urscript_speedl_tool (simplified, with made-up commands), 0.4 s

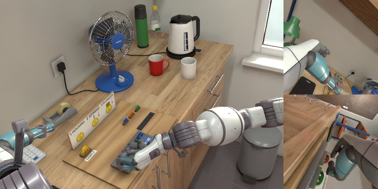R -141 806 727, -86 25 45, -47 -3 -88, 3, tips 24 41 134, 26 75 135, 9 54 92. L -306 416 459, 4 37 93, 100 -1 -4, 119, tips 21 13 152, 30 -130 154, 6 -130 154. Camera 873, -5 60 80, 100 8 0

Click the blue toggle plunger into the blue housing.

right: speedl(in_tool([-0.029, 0.001, -0.008, 0.00, 0.00, 0.00]), a=5)
right: rq_move(247)
right: set_thumb([0.000, 0.000, 0.000])
right: set_index([0.000, 0.000, 0.000])
right: set_middle([0.000, 0.000, 0.000])
left: speedl(in_tool([0.000, 0.000, 0.000, 0.00, 0.00, 0.00]), a=5)
left: rq_move(0)
left: set_thumb([0.000, 0.000, 0.000])
left: set_index([0.000, 0.000, 0.000])
left: set_middle([0.000, 0.000, 0.000])
